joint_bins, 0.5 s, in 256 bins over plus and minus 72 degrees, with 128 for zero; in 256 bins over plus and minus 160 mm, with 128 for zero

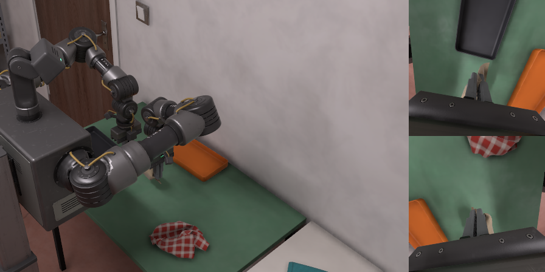R joints 100 7 -116 107 -64 3 99, 456 -70 907, 0 0 -100, -100 1 0, 3. L joints 98 15 -113 110 -68 0 93, 459 116 907, 0 0 -100, 100 -1 0, 4. Torso joints 756. Base. Camera -449 -1141 2182, 58 54 -61, 71 -70 5

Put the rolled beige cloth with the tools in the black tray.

128 128 128 128 128 128 128 11 128 128 128 128 128 128 128 0 128 124 128 130
